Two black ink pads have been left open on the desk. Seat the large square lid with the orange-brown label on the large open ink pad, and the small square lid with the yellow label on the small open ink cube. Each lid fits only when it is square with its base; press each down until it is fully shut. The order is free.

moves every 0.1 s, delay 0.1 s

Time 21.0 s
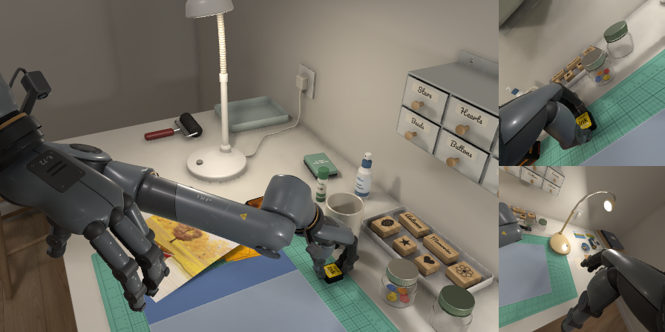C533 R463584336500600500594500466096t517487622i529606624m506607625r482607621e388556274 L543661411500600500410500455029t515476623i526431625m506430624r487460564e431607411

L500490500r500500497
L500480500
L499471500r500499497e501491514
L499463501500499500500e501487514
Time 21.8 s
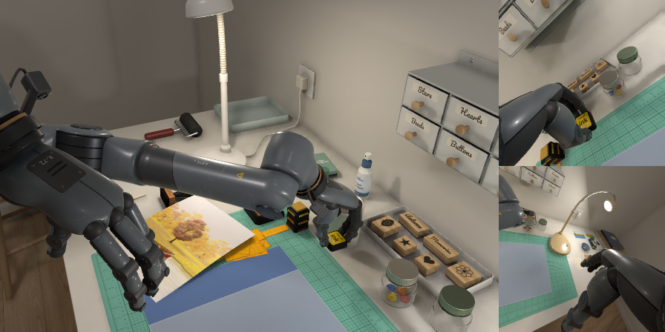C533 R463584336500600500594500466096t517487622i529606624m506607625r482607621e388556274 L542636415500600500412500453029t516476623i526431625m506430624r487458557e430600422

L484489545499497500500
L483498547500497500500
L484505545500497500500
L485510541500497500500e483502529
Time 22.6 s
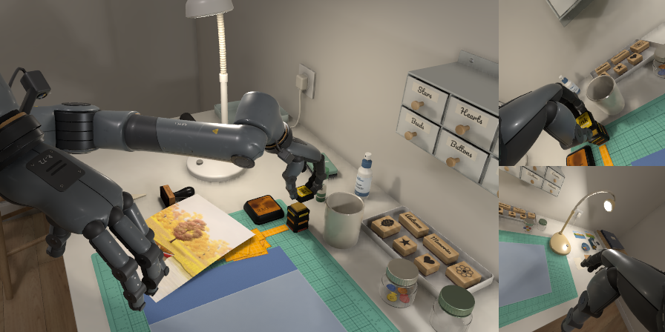C533 R463584336500600500594500466096t517487622i529606624m506607625r482607621e388556274 L530640447501600500415501447029t516476623i526431625m506430624r487458556e418605445

L499510501
hold
hold
hold
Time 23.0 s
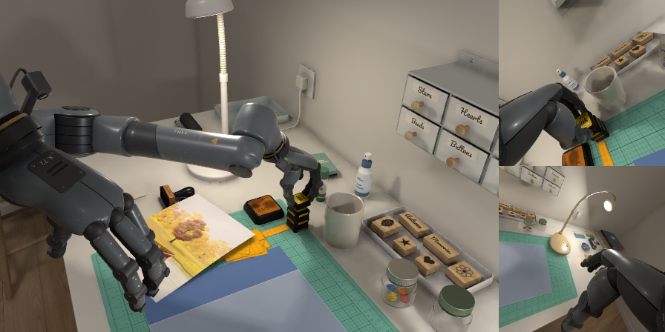C533 R463584336500600500594500466096t517487622i529606624m506607625r482607621e388556274 L530644448501600500416501446029t516476623i526431625m506430624r487458556e418606445

L500500500
L500502500
L499506500
L499508501499501500500
L500507500
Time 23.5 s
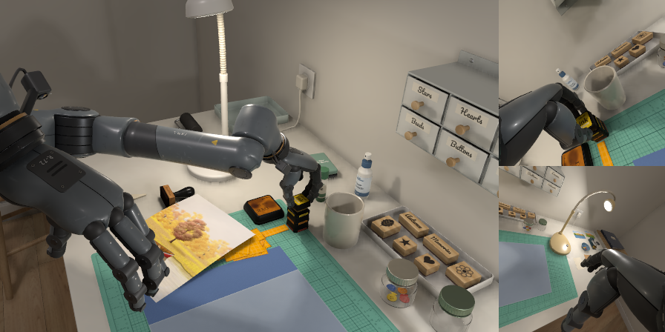C533 R463584336500600500594500466096t517487622i529606624m506607625r482607621e388556274 L530646448501600500415501447029t516476623i526431625m506430624r487458556e418607445

L499509500
L499512500
L499515500
L498520501
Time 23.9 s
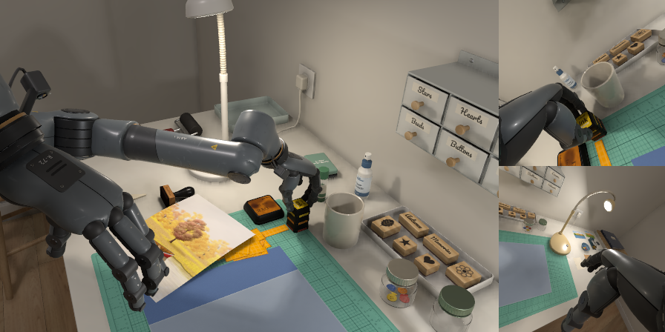C533 R463584336500600500594500466096t517487622i529606624m506607625r482607621e388555274 L530648448502600499415501447029t516476623i526431625m506430624r487458556e417608445

L498523501500500502500
L498524501
hold
hold
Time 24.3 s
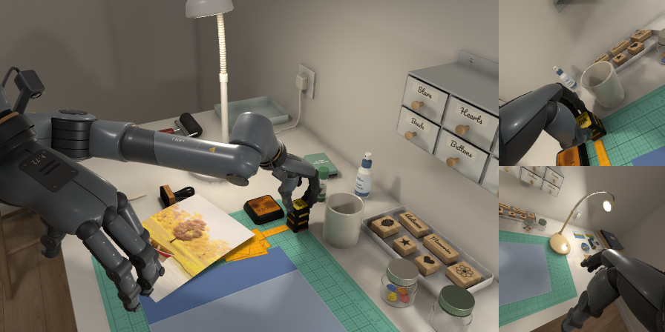C533 R462584335500600500594500466096t517487622i529606624m506607625r482607621e388556274 L530648448503600499415502447029t517475623i526430625m506430624r487458556e417608445

L499517500
L500507500
L501502500
L500502500
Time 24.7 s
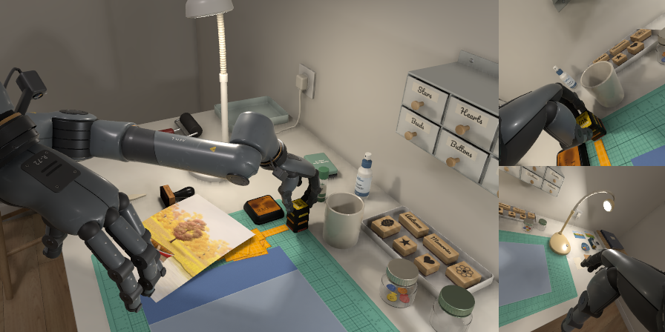C533 R463584336500600500594500466096t517487622i529606624m506607625r482607621e388556274 L530648448502600499415501447029t517476623i526431625m506430624r487458556e418608445

L499502500
hold
hold
L500502500t502480495i499511498m500509498
L500501500t500499500i500501500m500501500
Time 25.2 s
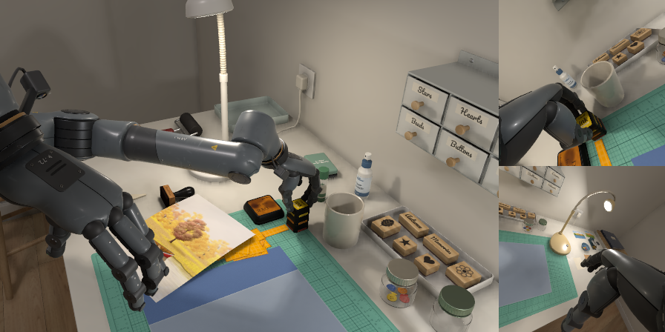C533 R463584336500600500594500466096t517487622i529606624m506607625r482607621e388556274 L530648448501600499415500447030t517476623i526430625m506430624r487458556e417608445

Lt500501500i500499500m500499500
L500500500t500501500i500498500m500499500
Lt500501500i500498500m500498500
Lt500502500i500497500m500497500
Lt500508500i501493500m500491500r500501504
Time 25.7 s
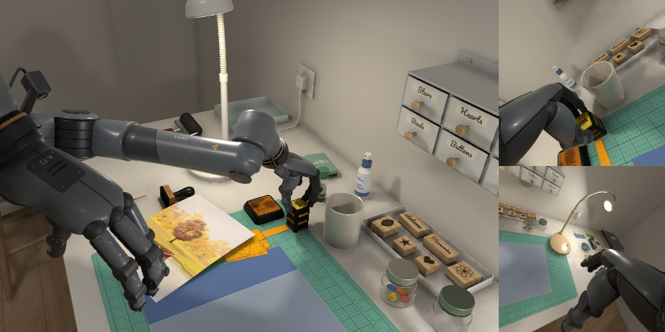C533 R463584336500600500594500466096t517487622i529606624m506607625r482607621e388556274 L530648448501600499415500447035t517479624i526428625m506428624r487458556e418607445

L500499500t500507500i501494500m500493500r500502506
L500491500t500504500i500497500m500496501r500501507
L500482500m500501501r500500506
L500474500m500502500r500500504
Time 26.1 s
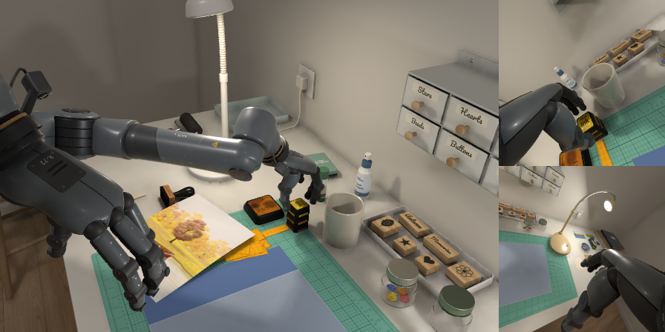C533 R463584336500600500594500466096t517487622i529606624m506607625r482607621e388556274 L530644448501600499415500447047t517485624i526422625m506421625r487460564e418606445

L499467500
L492461498r500500501e497484511
L483461496
L472470495
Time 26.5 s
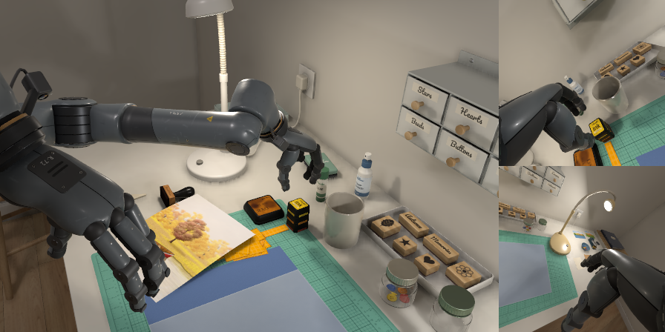C533 R464584336500600500594500466096t517487622i529606624m506607625r482607621e388556274 L526628447501600499415500447046t517485624i526422625m506422624r487460566e416600450

L465482493
L469492493
L478497495
L489499497
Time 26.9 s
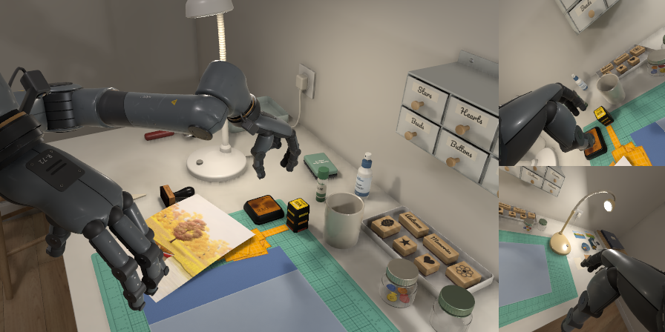C533 R463584336500600500594500466096t517487622i529606624m506607625r482607621e388556274 L513623444501600500415501448046t517485624i526422625m506422624r487459566e407599459

hold
hold
hold
hold
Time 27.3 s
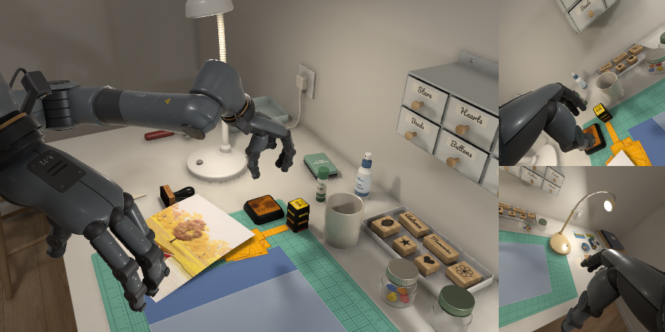C533 R463584336500600500594500466096t517487622i529606624m506607625r482607621e388556274 L513623444501600499415500448046t517485624i526422625m506422624r487459566e407598460

L499500500500499500500
hold
hold
hold
hold
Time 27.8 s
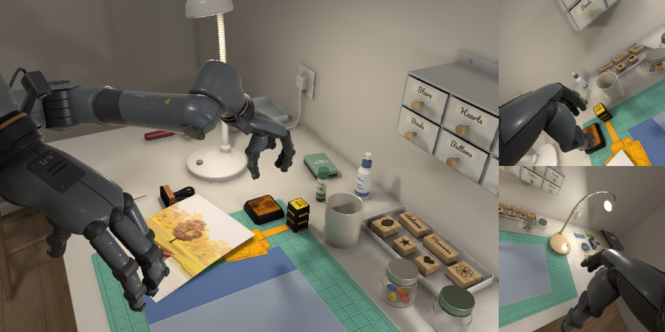C533 R463584336500600500594500466096t517487622i529606624m506607625r482607621e388556274 L513623444501600499415500447046t517485624i526422625m506422624r487459566e407598460

L500500500
hold
hold
hold
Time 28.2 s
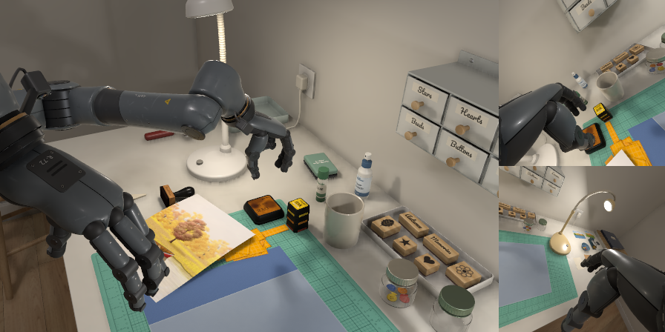C533 R463584336500600500594500466096t517487622i529606624m506607625r482607621e388556274 L513623444501600499415500447046t517485624i526422625m506422624r487459566e407599460

hold
hold
hold
hold
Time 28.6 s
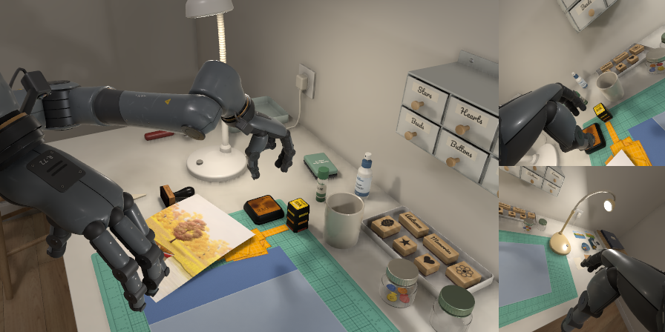C533 R463584336500600500594500466096t517487622i529606624m506607625r482607621e388556274 L513623444501600499415500447046t517485624i526422625m506422624r487459566e407599460

done
